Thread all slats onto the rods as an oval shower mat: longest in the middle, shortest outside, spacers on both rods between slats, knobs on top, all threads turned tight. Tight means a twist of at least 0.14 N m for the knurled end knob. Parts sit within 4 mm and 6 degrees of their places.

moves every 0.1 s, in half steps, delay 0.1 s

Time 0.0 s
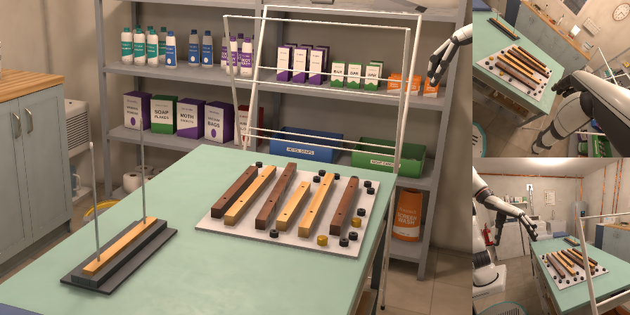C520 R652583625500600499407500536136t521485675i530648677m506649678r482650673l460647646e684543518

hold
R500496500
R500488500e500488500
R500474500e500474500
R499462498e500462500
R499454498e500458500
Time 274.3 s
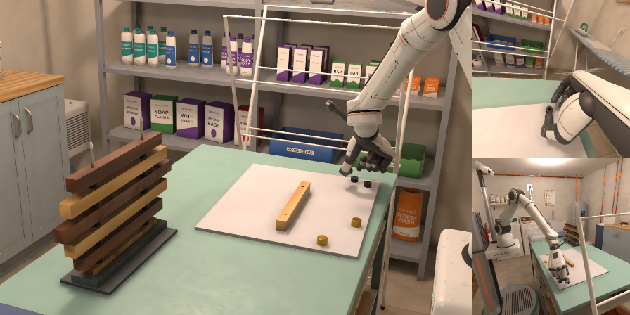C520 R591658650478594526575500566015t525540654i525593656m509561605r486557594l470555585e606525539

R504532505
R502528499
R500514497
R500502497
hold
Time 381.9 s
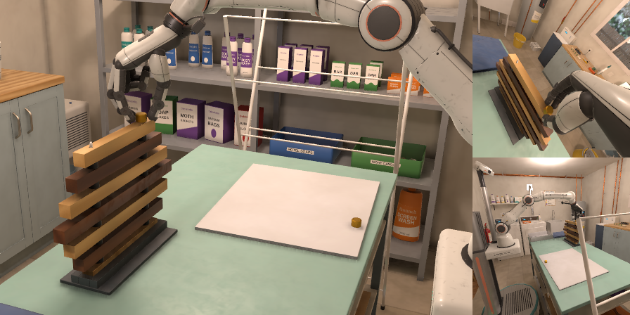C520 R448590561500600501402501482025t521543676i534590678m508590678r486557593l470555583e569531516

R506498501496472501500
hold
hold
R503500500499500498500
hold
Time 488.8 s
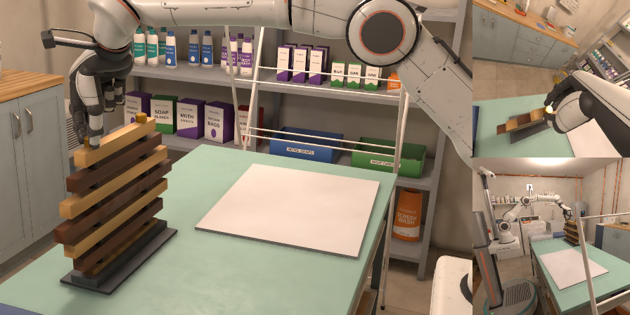C520 R430589518499600499460500592015t521547676i534585678m509584677r485560580l469559572e552528468

R504496499500524497500
hold
Rt502508499m500497499r500501499
R503496500502500499500t501506499i499497499m500498499
Rr500501500
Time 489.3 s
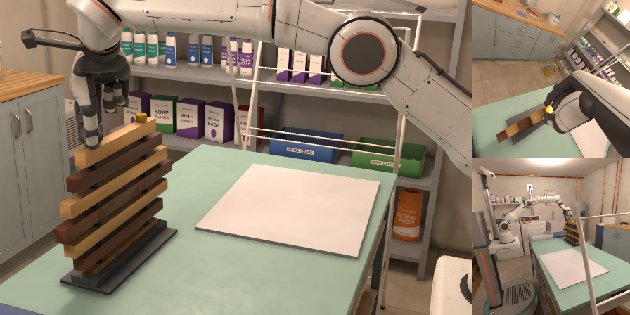C520 R431589518500600500474500597016t522547676i534585678m509584677r486561579l469559572e546536467

Rt501505499m500498499
Rt501502500i500498500m500499500
Rt501500500i501500500m500499500
R503498500500498500500t500499500i500501500m500501500
Rt500498500i500502500m500502500
R503498500500490500500t500498500i499503500m500503500
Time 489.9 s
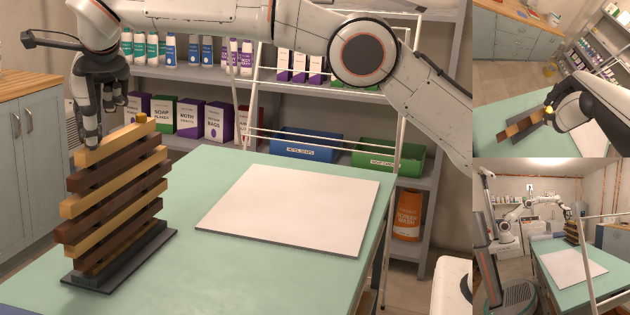C520 R430589518500600500474500596019t521545677i534586678m509585678r486561580l469559572e545536467

R503498500500476500500t500497500i500503500m500503500
R504496502498456501500t500499500i500503500m500503500r500499501l500499501
R505496504498438501500r500497506l501498505
R505496504500430503500m500502500r500499506l501498504
R504498502500428503500r500499504l501498508
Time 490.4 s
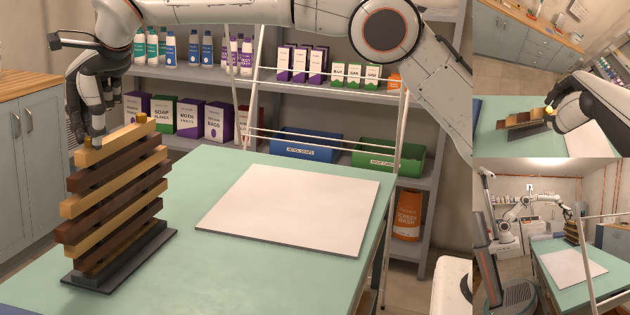C520 R431589518502600500439501579025t521543677i534590678m509589678r486559584l469557575e553527469

R504496502498432504500r500497505
R504496502498438504500r500497505l500500504
R504496502498440504500r500498504l501500503
R504498502498442504500r500500503
R502498503498442504500l501500502
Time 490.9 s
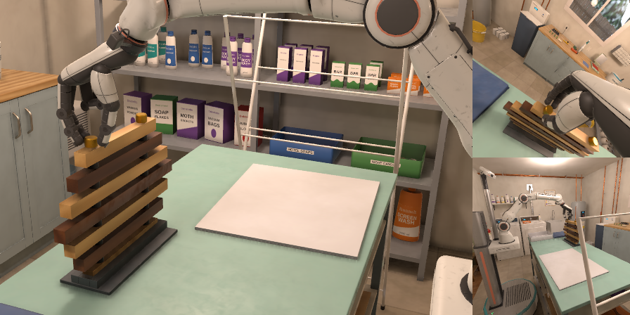C520 R431589517501600501404501529025t521543677i534590678m509590678r486556591l470556583e560523474

R501498502497442502500r500501502l500500501
R503500500496442501500r500501502
R503500500496440501500
R504500502498446501500
R504500502498460501500
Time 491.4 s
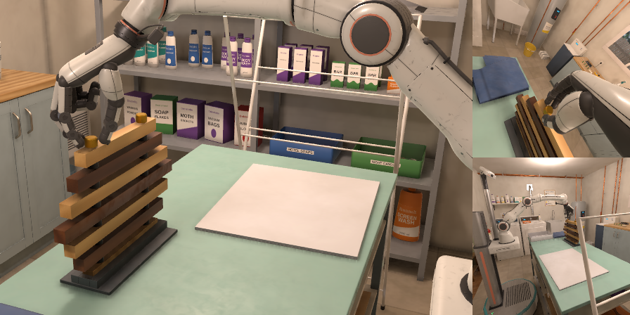C520 R431589518500600501404500474025t521543677i534590678m509590678r486557594l469556584e555531484

R504500499497476500500
hold
hold
R503498500497500500500
hold
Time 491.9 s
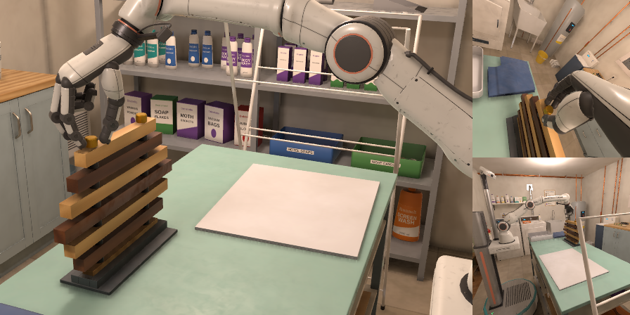C520 R431589518500600500409500459025t521543677i534590678m509590678r486557594l469556584e550539488

R503500500
hold
Rt500503500i500496500m500497500
Rt500506500i500494500m500495500
Ri500493500m500495500
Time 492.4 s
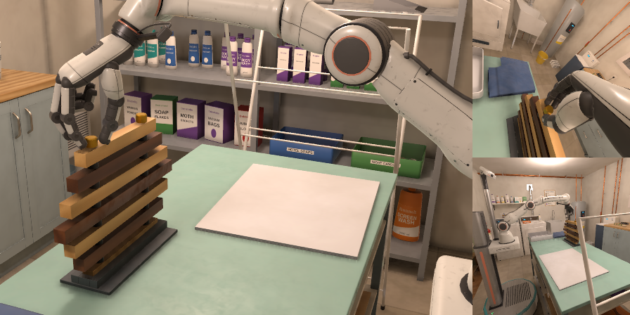C520 R431589518500600500409500459022t521545677i534588679m509589678r486557594l469556584e550540489

R503498500500502500500t500505500i500493500m500495500
Rt500503499i499497499m500499499
Rt501507498i499497498m500498498r500500497l501500498
R503498500500504500500t501510496i498496497m500496497r500500496l501501496
R503496500500516500500i499495498r500500496
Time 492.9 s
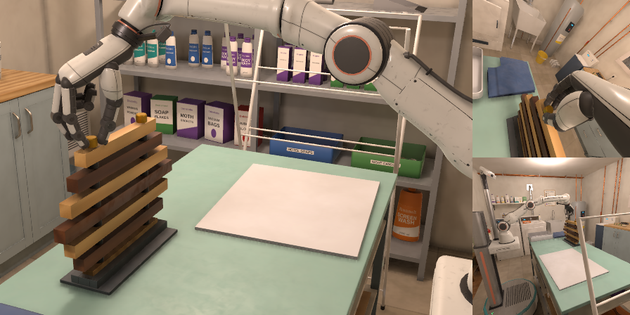C520 R431589518500600499408500460015t521548677i534585678m509586678r486557592l470556583e550540488

R503496498501532502500r500500496l501501496
R503494498501546502500t501508498m500496499r500500496l501501497
R503494498501556502500r500501496l500501497
R502494499501560502500r500501496l500501497
R502494499503558500500
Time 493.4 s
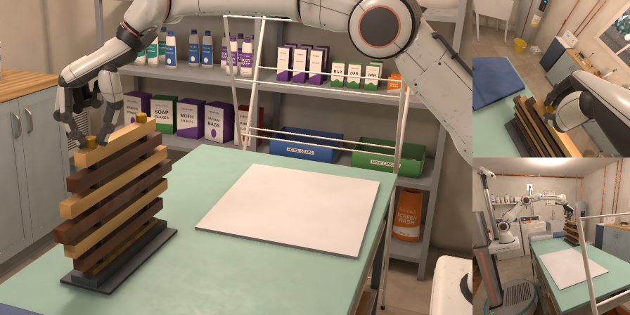C520 R431590518500600499400500499015t521549676i534585678m509586678r486557586l470558577e557528482

R502494499503556500500r499501496l500501497
R503494500503556500500
R503494500503554500500r500501497l500501497
R502494499502558499500r500502498
R501494502502562499500
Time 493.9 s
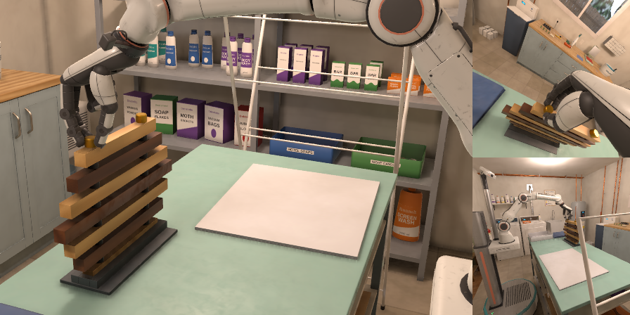C520 R431590518500600499414500550015t521549676i534585678m509585678r486559581l469559573e561522473

R501494502503568498500
R500496500503574498500r499502499
R500496500503572498500
R503496500503558498500
R503496500500538497500
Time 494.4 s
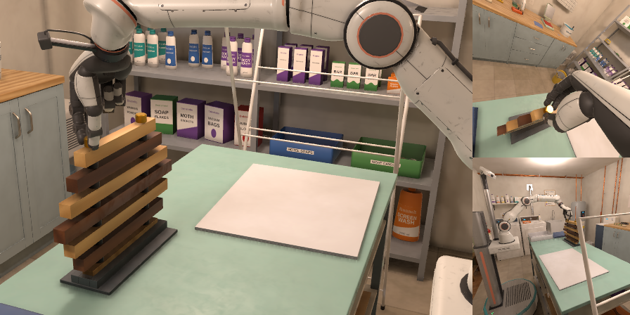C520 R430589517499600499462500593015t521548676i534584678m509585677r485561579l469560572e551529468

R504496502500518497500
R504496502
hold
hold
Rt502508498
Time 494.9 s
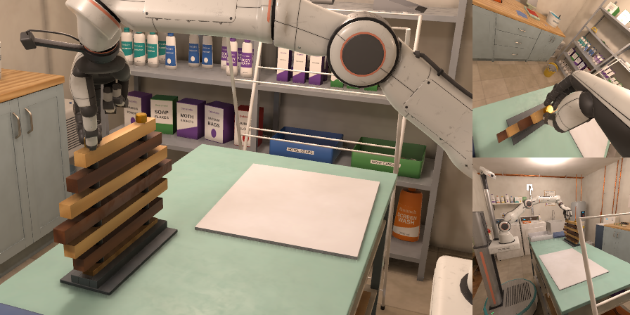C520 R430589517500600500474500597015t521548676i534584678m509585677r485561579l469560572e546536467

Rt501504499i499498499m500499499
Rt500499500i500501500m500501500
R504496502500496500500t500499500
R504496502500486500500t500499500i500502500m500502500
R504496502500472500500t500498500i500502500m500503500
R504498502500450500500t500497500i500503500m500503500
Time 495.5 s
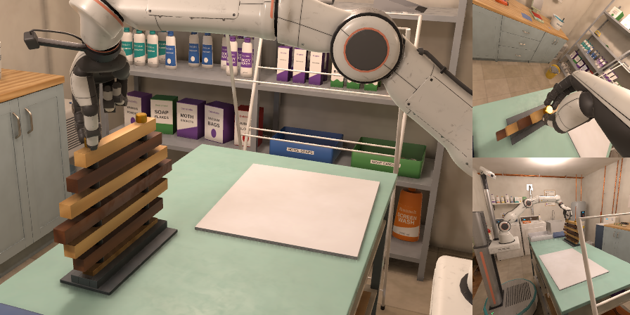C520 R430589518500600500467500594020t521546677i534587678m509587677r485561579l469560572e547534467

R504498502498434501500
R506498501500428503500
R506498501498430504500i500502500r501499502l499499502
R506498501498434504500r501497509l500497508
R504498502498438504500m500501500r501498506l500498505
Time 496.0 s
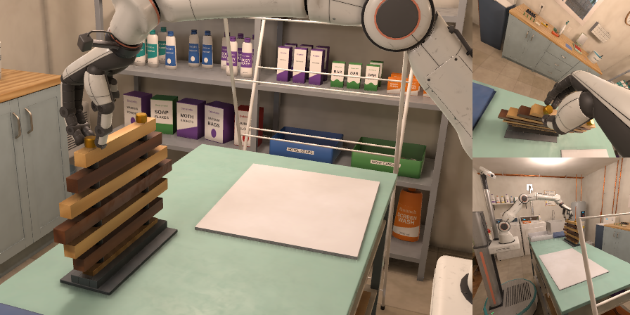C520 R431589518502600501418501557025t521543677i534590678m509589678r486560581l468559573e558523471

R503498500498442504500i499500500r500496506l502498507
R503498500497444502500r500497505l502499505
R503500500497444502500l501498504
R501500502497440502500r500500503l500500503
R501500502497438502500
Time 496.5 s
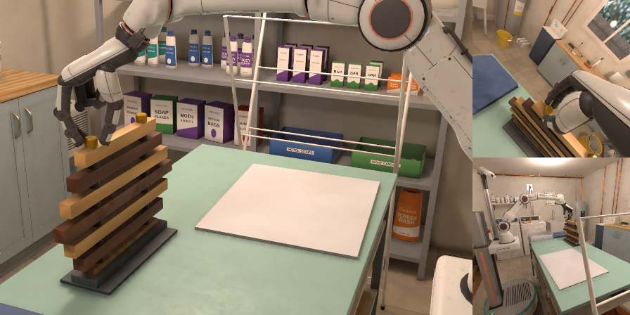C520 R431589518501600501400501505026t521543677i533590678m509590678r487555591l470555583e559524478

R503500500497438500500r499501502
R503502498497452500500
R504502499496466501500
R504500499497480500500r500501501
hold
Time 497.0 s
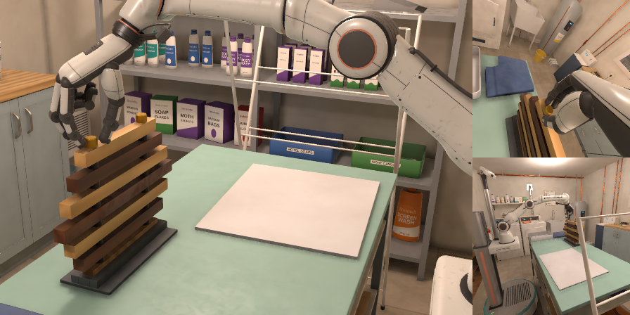C520 R431589518499600501408500460026t521543677i533590678m509590678r486556593l469556585e551537487

hold
hold
hold
hold
R502500499
R500500497
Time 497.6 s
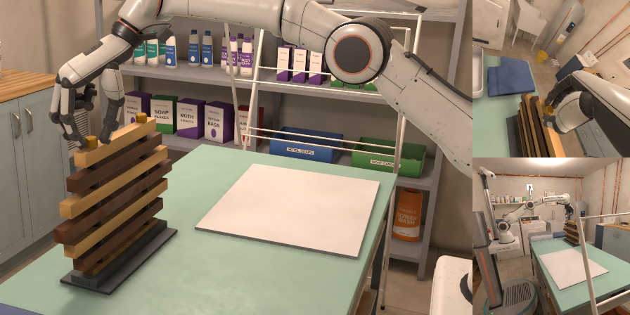C520 R431589518500600500409500459026t521543677i533590678m509590678r486557594l469556585e550540488

hold
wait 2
Rt500505500i500495500m500496500
hold
R503498500500502500500t500505500i500495500m500496500
Rt501500500i500495500m500495500
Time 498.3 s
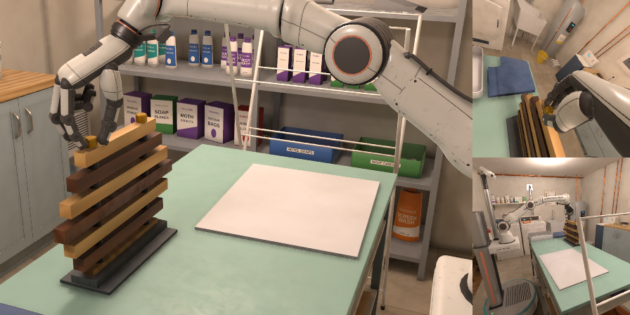C520 R431590518500600500409500459019t521546677i533586678m509587678r486557594l469556585e550540488

Rt500499500i500494500m500501500
R503498500500504500500t500504499i500499499m500499499r500500499
R503498500500516500500t500510498i499499499m500498499r500501497l501500497
R504498499498530501500m500497499r500500496l501501496
R503496498498546501500t501506498r500500496
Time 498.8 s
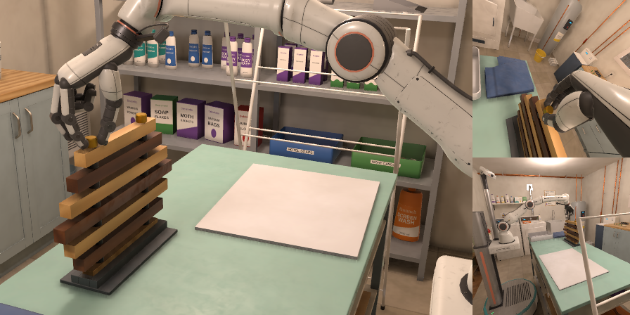C520 R430590518501600500406501465016t521547677i534584678m509587678r486557593l470556584e551538487

R503496498501558502500t502506498i500496498r500500496l501501496
R503496498503560500500t502507498m500496498r500500496
R502496499503558500500t502508498r500501496l501501497
R502494499503556500500t502509498i499496499m499495498r500501496l500501497
R503494500503554500500r500501496l500501497
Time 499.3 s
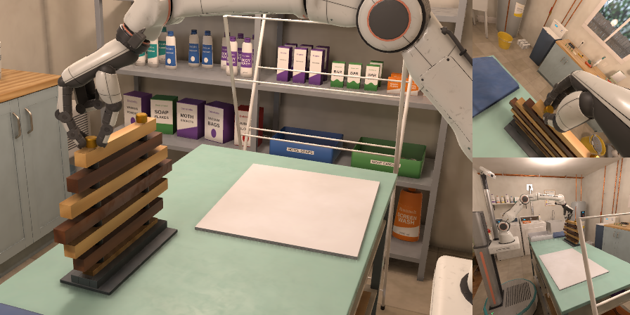C520 R431590518500600499401501516015t521548676i534584678m509586677r486558586l470557578e559524478

R503494500503554500500r500501496l500501497
R502494499503558500500t501508498i498494498l500501497
R500494500502564499500r499502498
R500496500502570499500
R500496500503572498500
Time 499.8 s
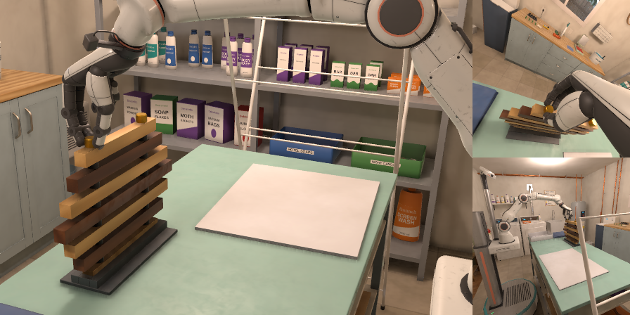C520 R431590517499600498425501566014t521549676i534585678m508585677r486559581l469559573e559523471

R500494500503572498500m501497499r500502499
R500496500503556498500
R503496500503538498500
R504496499500520497500
hold
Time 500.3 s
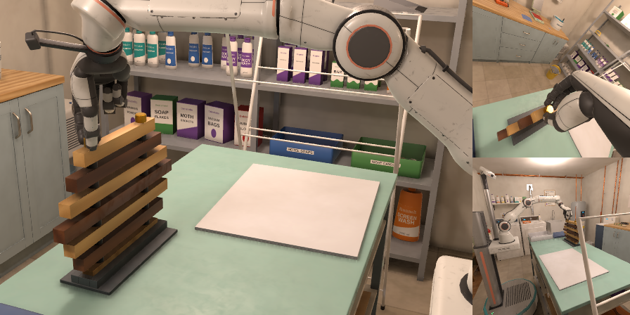C520 R430590517499600500472500596015t521549676i534584678m509585677r486561580l469559573e547534467

hold
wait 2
R504494502
hold
R504494502
hold
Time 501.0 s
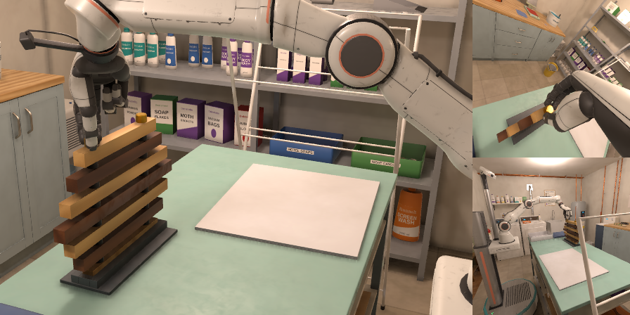C520 R430589517500600500474500597015t521549676i534584678m509586677r486561580l469559573e545536467

hold
R504494502t501505498i499497499m500498499
Rt500501500i500499500m500499500
R504494502500498500500t500499500i500501500m500501500
R504494502500496500500t500499500i500502500m500502500
R503496500500486500500t500499500i500502500m500503500
R503498500500472500500t500498500i500502500m500503500
R504498502501452502500t500497500i500503500
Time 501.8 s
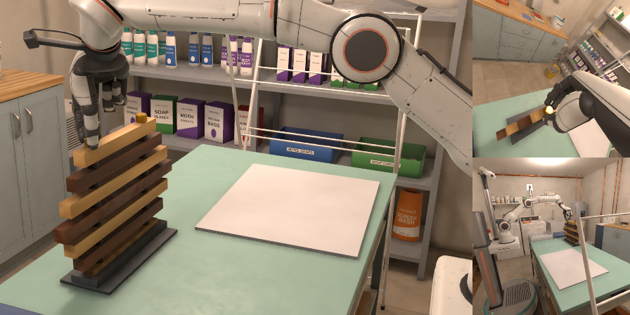C520 R430589518501600500467500594021t520545677i534587678m509588678r486561580l469559573e547535467

R507498502500434503500t500498500i500502500
R507498502500428503500t501499500r500498503l501498503
R504498502500430503500r500497505l501497504
R503498500498434504500i500501500r500495506l501496505
R504498502498438504500r500498508l500499507
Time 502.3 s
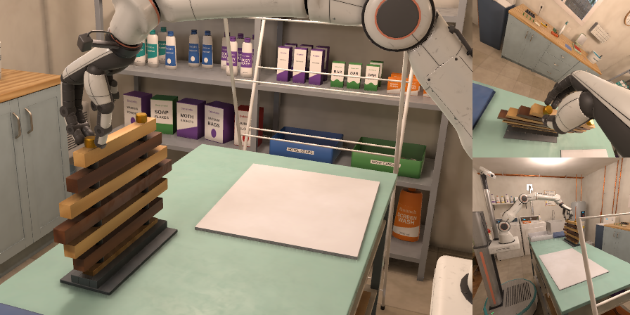C520 R431589518502600501418501557025t521543677i534589678m509590678r486559584l470557576e558523471

R504498502497442502500l500500505
R503500500497444502500r500501505l500501504
R501500502497444502500r500500503l501500503
R503500500497442502500m500501500r500500503
R503500500497440502500
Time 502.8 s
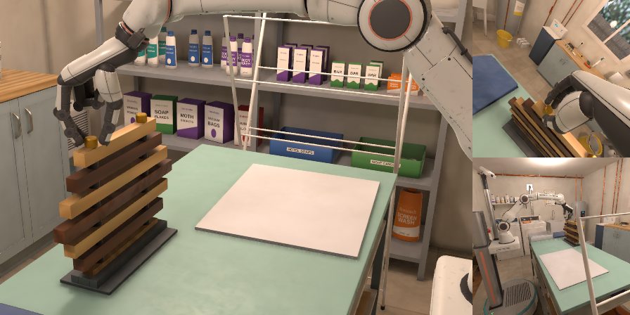C520 R431589518501600501400500505025t521543677i534590678m509590678r486557593l470556584e559525478

R503502500497440500500
R503502500497448500500
R503502500496464501500
R504500499496480501500
hold
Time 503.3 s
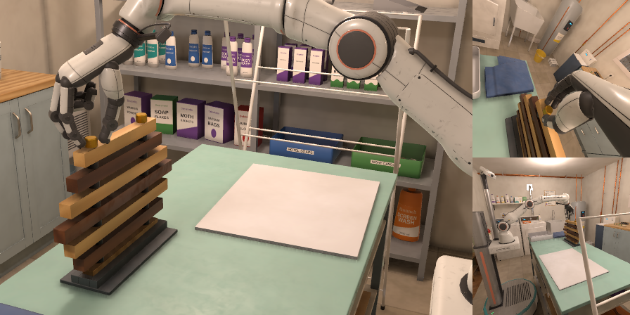C520 R431589518499600501408500460026t521543677i534590678m509591678r486557594l470556584e551538487

hold
hold
hold
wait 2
R502500499
hold
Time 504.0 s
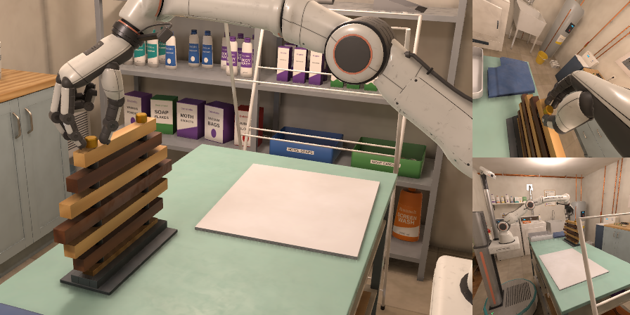C520 R431589518500600500409499459026t521543677i534590678m509591678r486557594l470556584e550540488

hold
hold
Rt500505500i500495500m500496500
R503498500502502499500t500506500
Rt500506500i500494500m500496500
Rt500501500i500494500m500499500
